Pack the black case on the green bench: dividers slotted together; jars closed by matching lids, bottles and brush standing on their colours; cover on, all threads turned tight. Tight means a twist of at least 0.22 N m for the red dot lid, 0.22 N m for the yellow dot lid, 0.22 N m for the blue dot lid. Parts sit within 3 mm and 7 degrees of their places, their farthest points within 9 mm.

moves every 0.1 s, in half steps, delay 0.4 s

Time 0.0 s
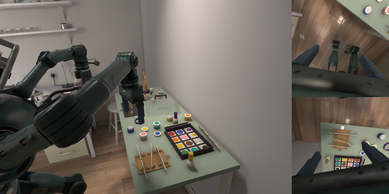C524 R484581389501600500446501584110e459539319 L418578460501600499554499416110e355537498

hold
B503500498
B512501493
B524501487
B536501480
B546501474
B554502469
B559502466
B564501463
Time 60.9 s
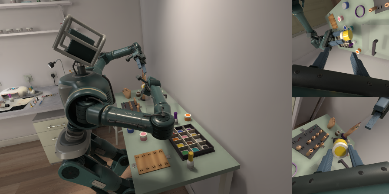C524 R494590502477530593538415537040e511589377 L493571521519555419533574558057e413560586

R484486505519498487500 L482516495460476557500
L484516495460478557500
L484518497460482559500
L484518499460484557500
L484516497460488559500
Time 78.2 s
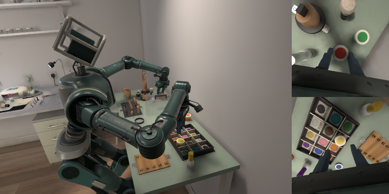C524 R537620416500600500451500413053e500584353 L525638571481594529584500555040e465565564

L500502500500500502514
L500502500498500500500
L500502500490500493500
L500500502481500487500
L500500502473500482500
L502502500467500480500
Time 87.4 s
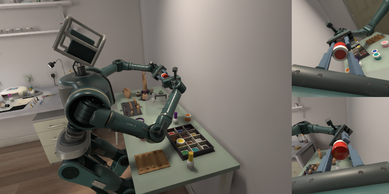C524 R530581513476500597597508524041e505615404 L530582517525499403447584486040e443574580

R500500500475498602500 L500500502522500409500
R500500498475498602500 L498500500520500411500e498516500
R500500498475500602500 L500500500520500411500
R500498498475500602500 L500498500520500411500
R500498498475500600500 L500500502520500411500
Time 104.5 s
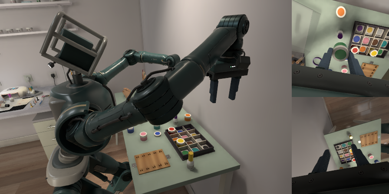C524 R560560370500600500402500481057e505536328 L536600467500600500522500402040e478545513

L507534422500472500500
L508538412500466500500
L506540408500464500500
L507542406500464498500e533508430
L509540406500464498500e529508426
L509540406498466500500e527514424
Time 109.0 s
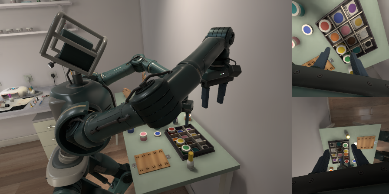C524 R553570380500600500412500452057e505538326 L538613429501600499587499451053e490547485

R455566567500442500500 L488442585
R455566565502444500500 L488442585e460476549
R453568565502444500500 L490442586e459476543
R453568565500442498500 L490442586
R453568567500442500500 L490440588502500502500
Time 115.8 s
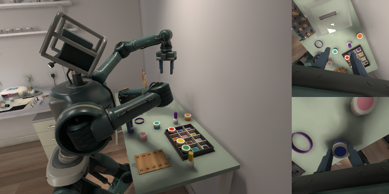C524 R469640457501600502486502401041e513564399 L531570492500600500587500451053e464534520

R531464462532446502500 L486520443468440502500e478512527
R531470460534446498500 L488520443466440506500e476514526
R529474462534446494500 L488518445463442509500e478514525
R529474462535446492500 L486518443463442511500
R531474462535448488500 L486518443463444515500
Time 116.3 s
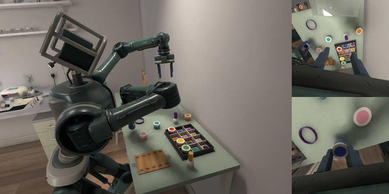C524 R474629451497598519515519403041e520561381 L528574480506597478600493494056e460536525

R533474460535450484500 L486518443463446519500
R531474462537452483500e483520374 L486516445462448521500
R531472462537454481500 L486516445460450525500
R531470460540454477500 L486516445460450527500e485512515
R531472460540456475500 L488516445460452529500e489512511
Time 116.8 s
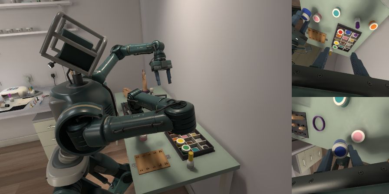C524 R482621440490588546560543432041e523566348 L524579465512586451589512545056e455540531

R533470460540458471500 L486514443458456533500e493514512
R533470460540462469500 L486514447457460535500
R533472460542464467500 L486514449457462537500
R531472460543466465500 L486514447457464539500
R533470458543468461500e429538433 L486514445455468541500
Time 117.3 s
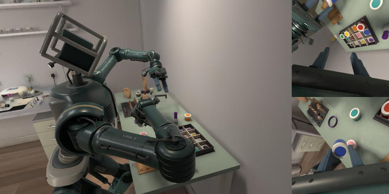C524 R490613430483570569588542479041e511573317 L520583449518568429554553565056e452544534

R533468458543470459500e432542445 L486514447455470543500
R533468458543474459500e437532455 L486514447455474545500
R533470458545476457500e444516464 L486512447457478545500
R533470458545480457500 L484512447455482547500
R531468458545484457500 L484510449455484547500
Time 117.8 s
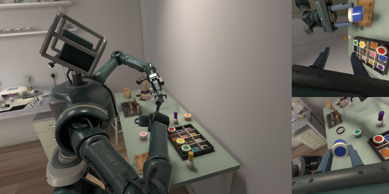C524 R499605418479546586598511518041e492583298 L517587435523544413507588546056e454551537

R531468456545486453500 L484512449454486549500
R531468458545490455500 L485510451454490549500
R529472464539494461500 L487510457459496543500
R524476470532496466500 L488508465465498536500
R513486483519498479500 L495504480481498519500
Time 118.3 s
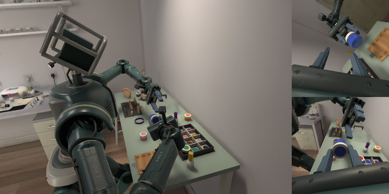C524 R508597407476517596588462529041e480584291 L513590421525516405460592505056e461570537

hold
L500500500500500500500
R500500500
hold
L500500496
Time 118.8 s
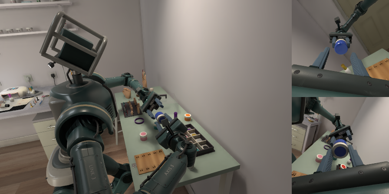C524 R513592400475500597575437519041e477584289 L510592414526500403439577483056e464589534

L506502476
L509504455
R500500500 L512504449
L511502459
L506500476
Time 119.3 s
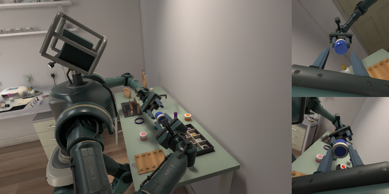C524 R512592400475501597575437520041e477584289 L511592412526500403439577484056e465589533

hold
hold
L500500502500500500483
hold
hold
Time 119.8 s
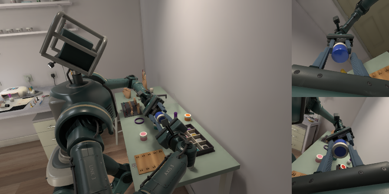C524 R512592400475501597575437520041e477584289 L513593403525500403439577484056e472591526

hold
L500500500500500500497
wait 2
R500500500489500543500 L500500500508500474500
R500500500478502587500 L500500500514500447500
R500500500473500604500 L500500500517500435500
R500500500473500606500 L500500500519500433500
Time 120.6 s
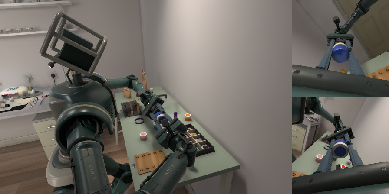C524 R512592400475501597575437520041e477584289 L513593403525500403439577484040e472591526

R500500500473500604500 L498500500519502435500
R498500498472500608500 L498502500519502435500
R500500498473500606500 L498502500517502435500
R500500498473500606500 L500500500519502435500
R500498500473500606500 L500500500519500435500
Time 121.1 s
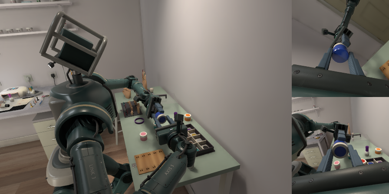C524 R513592400476500597596514524041e477583289 L513592404526500403483598495040e472592526

R500498500473500606500 L498500500517500433500
R500500500473500606500 L498500502517502435500
R500500498474500606500 L498500502517502435500
R502500498474500608500 L498500500517502433500
R502498498474500606500 L500498500517502435500
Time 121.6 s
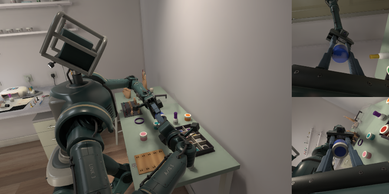C524 R512592400476501597540591509041e477583289 L513593403526500403542590512040e472593526

R502498498474500608500 L500498502517502435500
R500500498472500608500 L498500502517500435500
R502500498473500606500 L498500502517500435500
R502500498473502604500e502488498 L500498502517502435500
R502502496473502606500 L500500502517502435500
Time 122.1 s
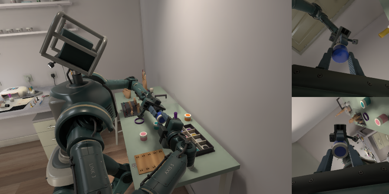C524 R512592400475501597447584486041e478582289 L513593403525501403585547523040e472594526

R500500496470500608500 L498500502517500435500
R500500496473500606500 L498498502517500435500
R500500496473500600500 L500498502516500439500
R502502496481500571500 L500500502511500455500
R502502498489500541500 L502500504508500472500
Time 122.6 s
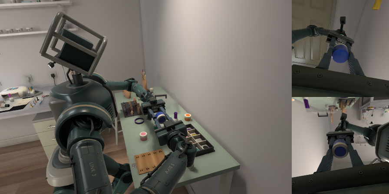C524 R512592401476500597403498476041e478581289 L513593403525500403596486525040e471597525

L502500504505500486500
R500502498497500510500 L502498502
hold
hold
L502498502500498496516
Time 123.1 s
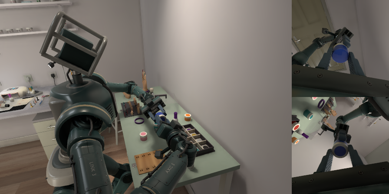C524 R512592400475501597422441480041e478580290 L513593403525500403583449521041e470602524

hold
hold
hold
hold
hold
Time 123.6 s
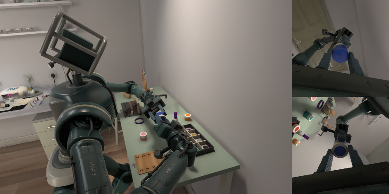C524 R512592400475501597424438481040e478580289 L513593403525500403582448522049e470601525

R509504487496500494500 L492480526
R519512479489500483500 L486460551502500500500
R524522502480498469500 L477452567514500503500
R524532532475494458500 L475454568528502508500
R525534548471492454500 L476468560539502511500
R524534552469490452500 L477482548545500511500
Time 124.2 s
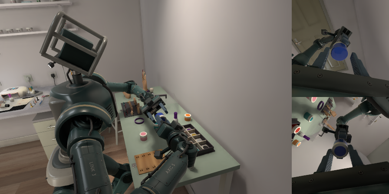C524 R514593398475503597422440482040e477580289 L512590407526500403582447522057e466600529

R524536552469486452500 L477490542549500513500
R525536550469484454500e569484551 L477490542549500513500
R527536550467482456500e570480559 L477488542549500513500
R527534548467480458500e566480561 L477488542549500513500
R525534546469476460500e565478571 L477490542549500513500
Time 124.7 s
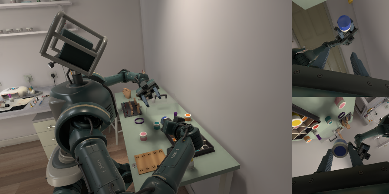C524 R520601408477537590405471487040e492582297 L506581423524532408586449505057e459576538

R525534546467472460500 L477490546551500514500
R525534546467472462500 L477488546549502513500e508434476
R527532548466470464500 L475484546549502513500
R527530546466468468500 L475486546549500513500
R527530544464466471500 L475484548551500512500
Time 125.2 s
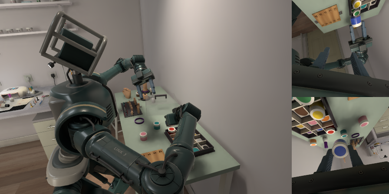C524 R527611421482569570404503471040e510576315 L499578434518571432592463485057e459558536

R527530544464464473500 L476482550551500512500
R527530546464462475500 L477482548549500513500
R527528546463462477500 L479482543543500513500
R525526542463464479500 L482486535533500510500
R521522538467466484500 L488492521522500506500
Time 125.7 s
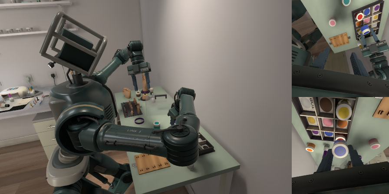C524 R534619433490592539421516441040e522569341 L493573447508595471595483472057e462542528

R518518531473472488500
R511510519484484495500
L500500500
hold
hold
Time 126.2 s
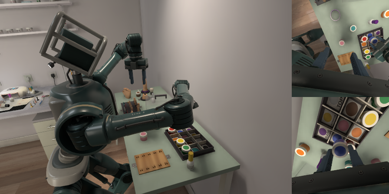C524 R541626444499600505447504415040e523566370 L488570456500600500595500470057e463536522

R500500500500500500500
hold
hold
L500502500
hold
hold
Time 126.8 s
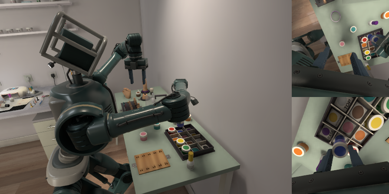C524 R542627446500600500451501413040e523566372 L488570456500600500595500470057e463536522

hold
R502528502498500498500
R502554502
R500560502
R500550500
R500530500
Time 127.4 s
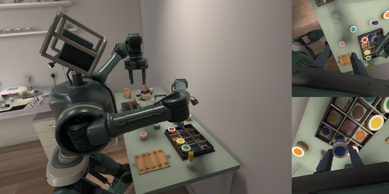C524 R542629446501600500451500413040e523566373 L488570456500600500595500470057e463536522

R500512500500500498513
hold
hold
hold
hold
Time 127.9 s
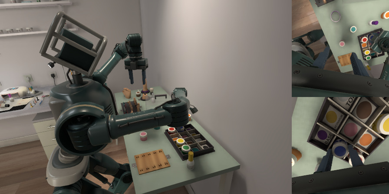C524 R542639446502600500451501413042e523572374 L488570456500600500595500470057e463536522

hold
R502472494 L524520508500508500500
R505446482 L547540515500518500500e514526507
R515446451 L567556523500524500500
R522462417500500502500 L576564525498528500500
R527476400 L580568526500530500500
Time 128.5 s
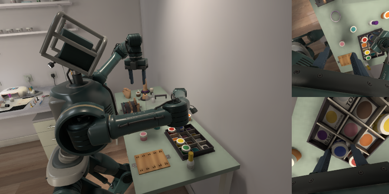C524 R542638445502600500451501413053e523571373 L490572456500600500595500467057e464537522

R527482396 L582568526500532498500
R525484396 L582568526500532498500
R527484396500500502500 L582568526500532500500e525538494
R527486398 L582568526500530500500
R527486396 L582568526500530498500
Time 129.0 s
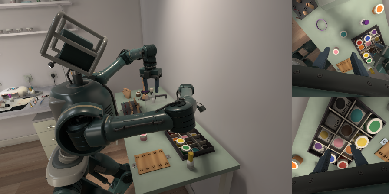C524 R548628425502600500451501413053e523565353 L510588463500600500583500444057e471549524

R527486396e473492426 L582568526500530498500
R527484398 L582568526500532498500
R527484398500500502500 L584568526500532498500
R525486400 L584568526500530498500
R522488409 L584568526500530498500
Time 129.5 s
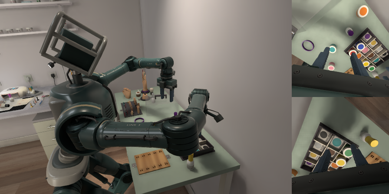C524 R555624397501600500451500413053e518564331 L532607470499600500564500424057e478560520

R519490427 L580566526500530498500
R511494459 L571556521500526498500
L559546518500522498500
L535526510500514498500
L512508503
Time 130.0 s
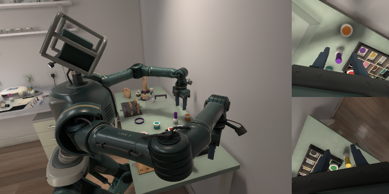C524 R561620372500600500451500413053e510565316 L554625477500600500540500408057e487571510

hold
hold
hold
hold
L502498498
